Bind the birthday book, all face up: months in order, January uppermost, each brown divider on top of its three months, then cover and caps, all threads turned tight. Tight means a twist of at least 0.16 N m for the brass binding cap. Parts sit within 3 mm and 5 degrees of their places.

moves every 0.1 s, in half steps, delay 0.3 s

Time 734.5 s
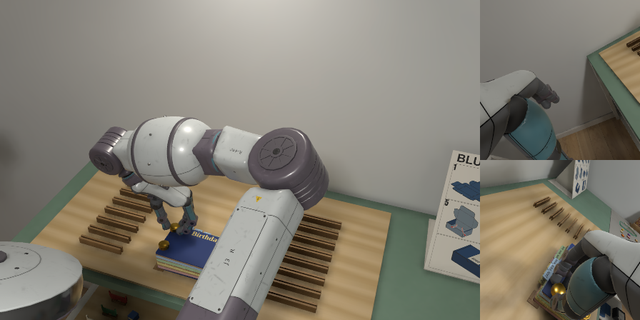C537 R462726479500600500597501477017t520538654i534575655m509577654e524639424 L325688499500600499478499402119t521513652i530370654m506370654e261707410

R499496503500520500500t501495500i499507500m500505501e442426482
R500494500500500500500t502495500i499507500
R504500498500458500500t501497500i499503500m500501501e520502491
R504502500500416500500t501500500
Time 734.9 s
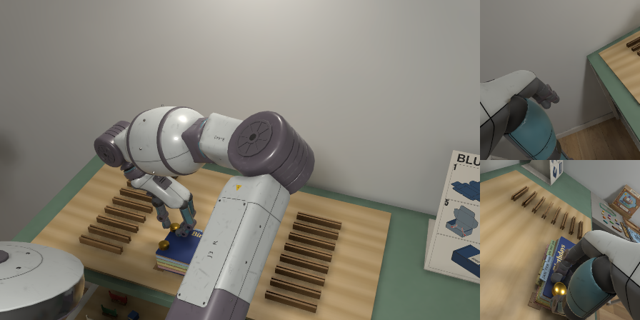C537 R462726480499600500589501455021t520537653i534578655m509580654e515630423 L325688499500600499478499402119t521513652i530370654m506370654e261708410

R502502499500394500500t500501500i500499500e575528477
R498498496500390500500e595544473
R501502497500390500500e612562466
R502502499501390502500e624582458
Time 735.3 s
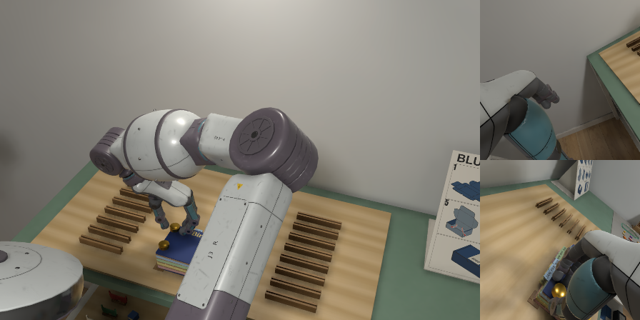C537 R462726480500600500600500492028t521533653i533582654m509582655e516627420 L325688499500600499478499402119t521513652i530370654m506370654e261708410

R502502499501390502500e629602451
R502500499501390502500e623594437
R504500498502392504500
R502500499502396504500e593556419
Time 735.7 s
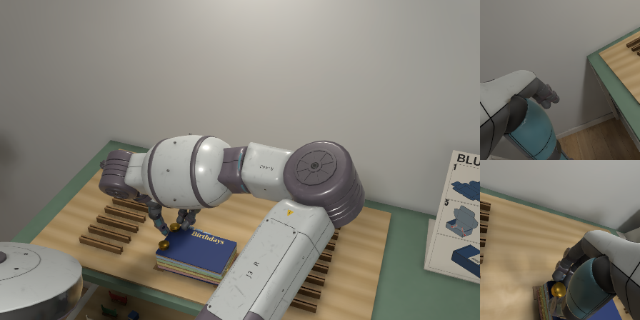C537 R461726479500600498575501566028t521534653i533582654m509582655e538639414 L325688499500600499478500402119t521513652i530370654m506370654e261708410

R502500499502402504500
R502498499502410504500e557540437
R503500501502416504500
R502498504500422504500
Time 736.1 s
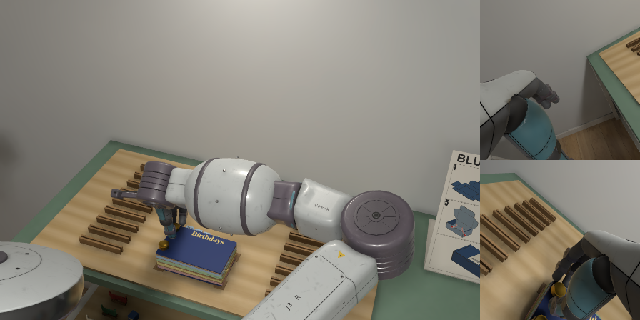C537 R462726479501600499508501600028t521534653i533582654m509582655e559654400 L325688499500600500478500402119t521513652i530370654m506370654e261708410

R501500502500428504500e520528480
R501500502499430503500
R501498502501430502500e510556507
R501500502499428503500
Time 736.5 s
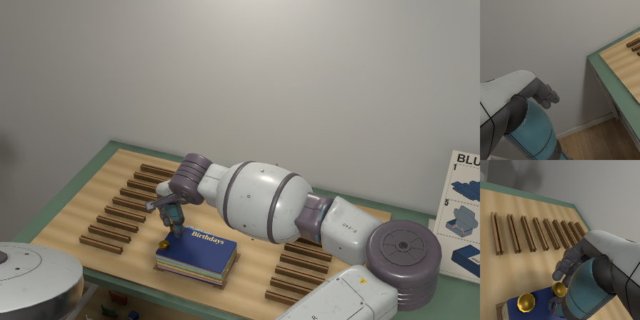C537 R462726479501600499451501587027t521534653i533582654m509582655e568662391 L325688499500600499478500402119t521513652i530370654m506370654e261708410

R503502501499428503500
R501500502499424503500
R500500500498418501500
R498500501498410501500e459532564
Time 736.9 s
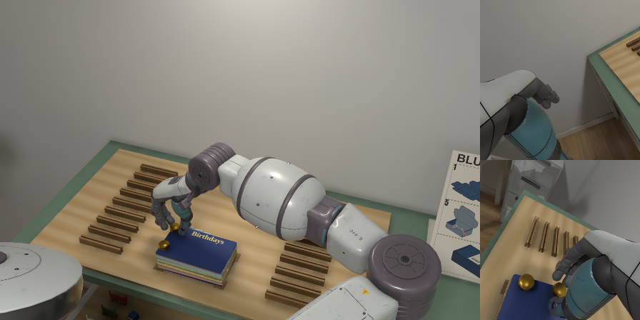C537 R462726479501600500415501552027t521534653i533582654m509582655e570671392 L325688499500600499478499402119t521513652i530370654m506370654e261708410

R499500503497400499500
R499498503497392499500e433522585
R498500501497390499500e423512587
R498500501497390499500e417490583
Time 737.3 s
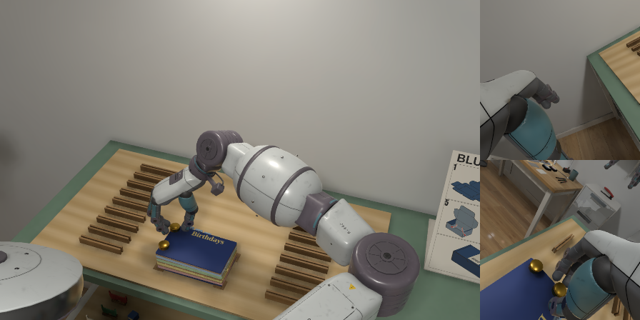C537 R462726479500600501400500493027t521534653i533582654m509582655e565680401 L325688499500600499478499402119t521513652i530370654m506370654e261707410

R498498501499390498500e414484578
R498498501499390498500e416474568
R496498502498390496500e422432550
R498498501500390496500e420386536
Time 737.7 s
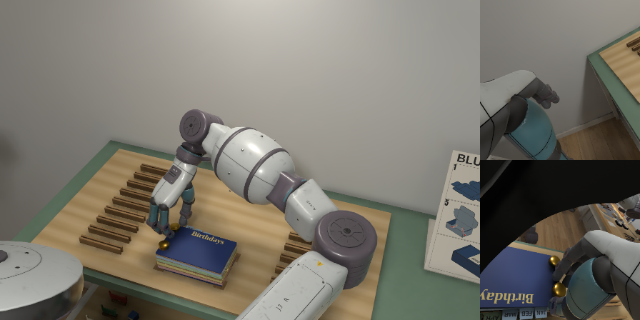C537 R462726479499600501435500424027t521534653i533582654m509582655e551682418 L325688499500600499479499402119t521513652i530370654m506370654e261707410

R498496501500390496500e421364520
R499494498501390497500t500504500i500497500m500496500e432388510
R501496497501390497500t500505500i500496500m500494500e447408499
R502500499499414498500t500505500i500496500m500494500e467438495
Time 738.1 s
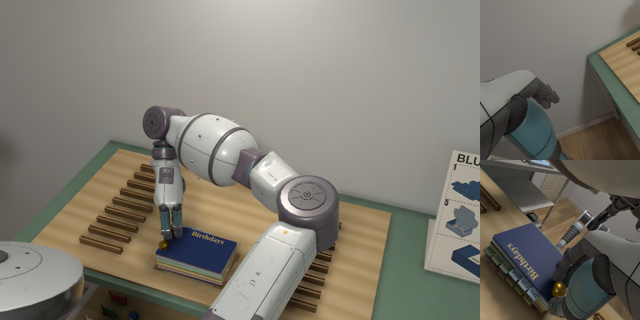C537 R462727480499600501509501400027t521534653i533582654m509582655e535669428 L325688499500600499478499402119t521513652i530370654m506370654e261708410

R500498500499456498500t500505500i500495500m500494499
R502500499501488497500t500499500i500495500m500499499
Ri500495500
Rt500507498i500499499m499497499
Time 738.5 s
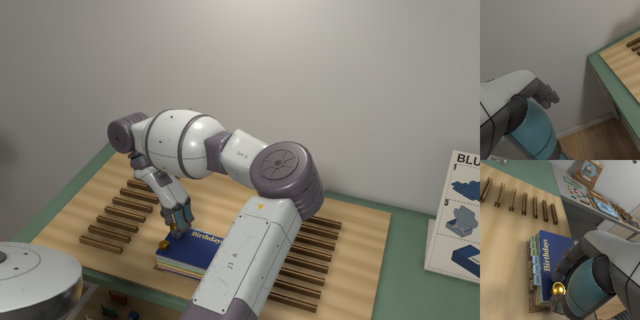C537 R461726479499600500569501428019t522538654i533578654m509577655e524650429 L325688499500600499478499402119t521513652i530370654m506370654e261707410

R501500502500524500500t501518495i499496498m499492497
R501500502500566500500t502521494i499495498m499490497e504506500
R503500501500596500500t502520494i499493498
R502500499500608500500t503521493i498491497m500491496e531510486
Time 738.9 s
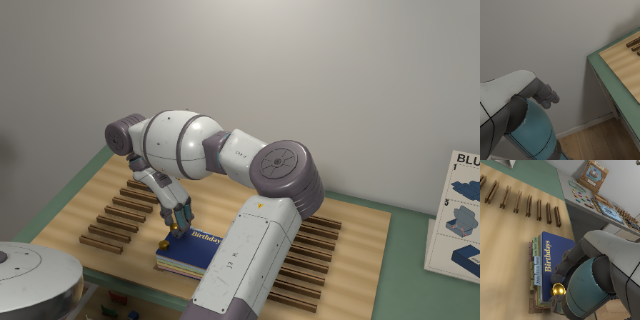C537 R462726479500600500569500428018t522537653i534575654m509576654e524649429 L325688499500600499478499402119t521513652i530370654m506370654e261708410

R504500498499610503500t503523492i498490496m500489495e544506476
R502500499501610502500t503524492i498490496
R502500499501610502500e581530455
R502500499499610503500t504524492i498490497e596552446
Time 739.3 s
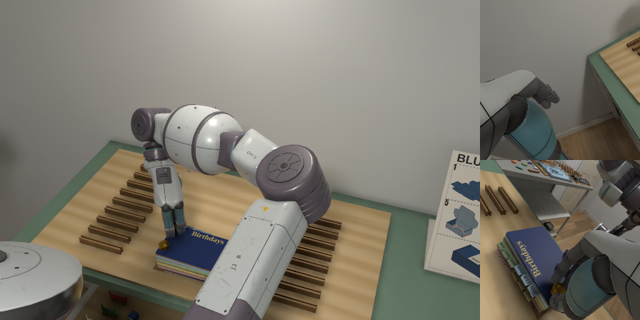C537 R462726480501600501508501400014t521540653i534575654m509574654e527651428 L325688499500600499478499402119t521513652i530370654m506370654e261707410

R502500499499610503500e601562437
R501500497501610502500
R501500497501610502500
R501500497502610504500e571476409
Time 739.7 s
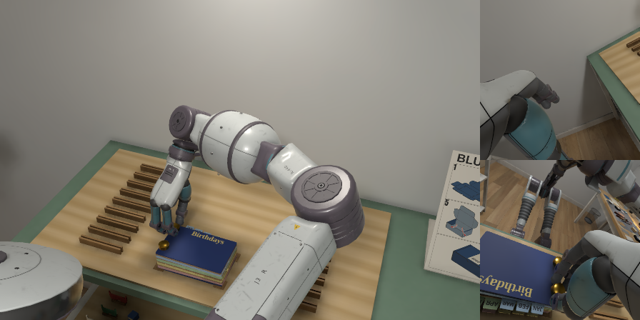C537 R462726480501600500434501425014t521540653i534575654m509574654e542656419 L325688499500600499478500402119t521513652i530370654m506370654e261707410

R501500497502606504500
R499500498503596503500e536444423
R499502498503586503500
R499500498501572502500e501428449
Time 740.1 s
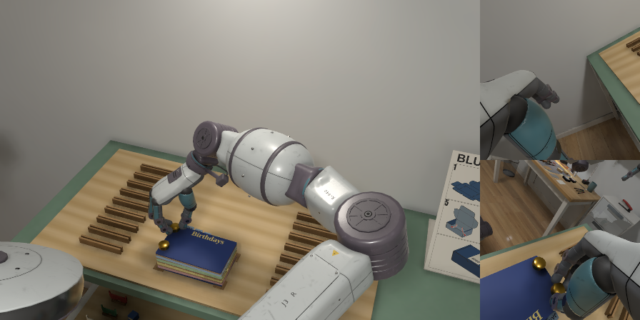C537 R462726480502600499400501494014t521540653i534575654m509574654e558658404 L325688499500600499478500402119t521513652i530370654m506370654e261708410

R499500498501558502500
R497500499503550501500e473420473
R497500499502548499500e462418479
R499500498502548499500e474446485
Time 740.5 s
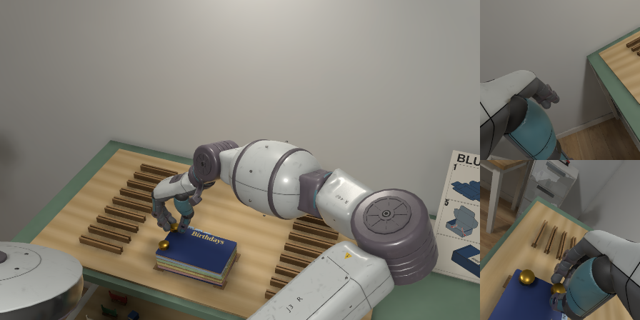C537 R462726479500600499413501550014t521540653i534575654m509574654e562645390 L325688499500600499478499402119t521513652i530370654m506370654e261707410

R500500500500550500500e491480491
R500502500500550500500e497496499
R498500501502550499500e498502505
R498500501502552499500e499514513
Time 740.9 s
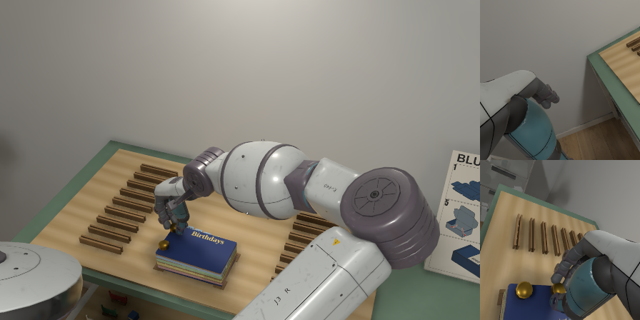C537 R462726479500600499436501577014t521540653i534575654m509574654e557631386 L325688499500600499478499402119t521513652i530370654m506370654e261707410

R498502501502560499500e504532524
R498502501501570497500e503546540
R498500501501580497500e496558559
R499500503499592498500e472542574
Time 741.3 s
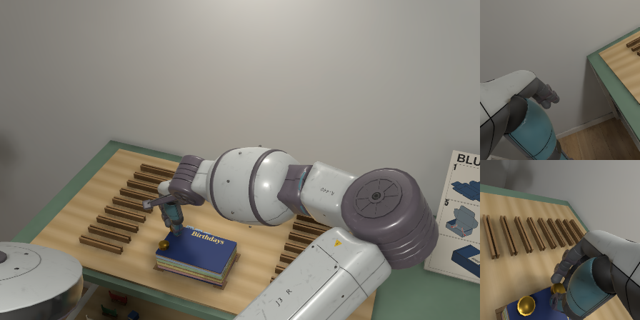C537 R462726479499600499469501595014t521540653i534575654m509574654e557632386 L325688499500600499478499402119t521513652i530370654m506370654e261707410

R499500503500600500500e448528584
R498500501501604497500e439540595
R498500501500604496500
R498500501498606496500e409490580
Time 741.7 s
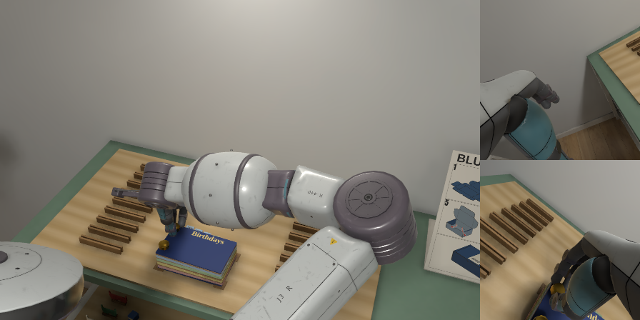C537 R462726479499600499529501596014t521540653i534575654m509574654e555642397 L325688499500600499479499402119t521513652i530370654m506370654e261707410

R498500501498608496500e405472566
R500498500498610496500
R500498500497604497500t503519494i498492497m499492497e418474543
R501498502497578497500t501506498i499497499m500497499e434466525
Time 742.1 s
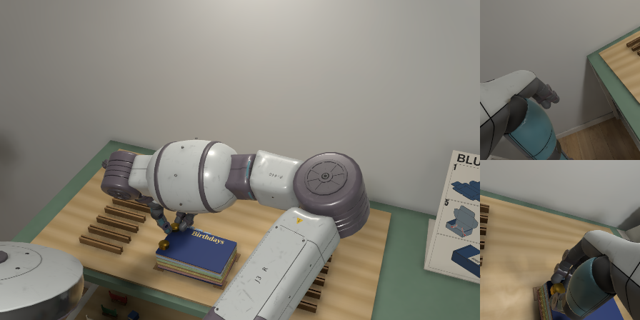C537 R462726479498600501587501549014t521540653i534575654m509574654e541645415 L325688499500600499478499402119t521513652i530370654m506370654e261707410

R500498500499552498500t500499500i500501500m500501500e452466510
R502498499499538498500e464468503
R502498499498536501500i500501500m500501500e471478504
R500498500498534501500t501500500i500501500m500501500e473480503
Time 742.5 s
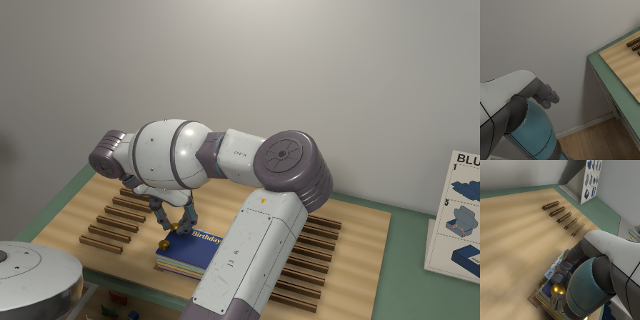C537 R462726480500600500599501486015t521539653i533575654m509574654e526640423 L325688499500600499478499402119t521513652i530370654m506370654e261707410

R498500501498532501500t501498500i500503500m500503500e445438489
R500500500500524500500t501496500i500506500m500506500e441430485
R499496498502508499500i500505500
R502500499500468500500i500502500e513500494
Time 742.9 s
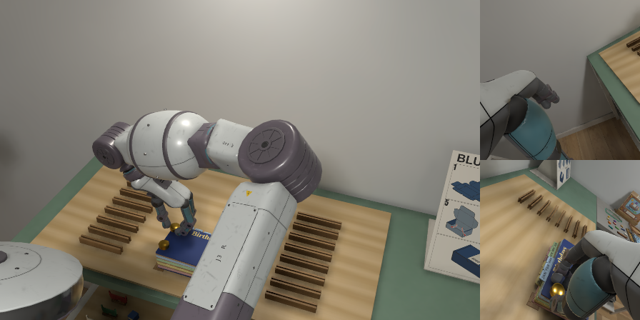C537 R462726479499600500592501461019t521537653i534577654m509576654e520635424 L325688499500600499479499402119t521513652i530370654m506370654e261707410

R503502501498422501500t500500499
R502502499500396500500t500501500m500501500e569524478
R498498496502390499500e591540473
R501500497500390500500e608558467
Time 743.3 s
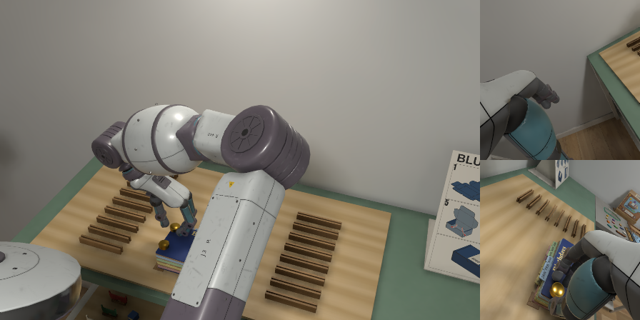C537 R462726479500600500595500470028t522533653i534582654m509581654e513627422 L325688499500600499478499402119t521513652i530370654m506370654e261707410

R502502499500390500500e621580462
R502502499501392502500e628594452
R502502499502392504500e624594439
R502500499502392504500
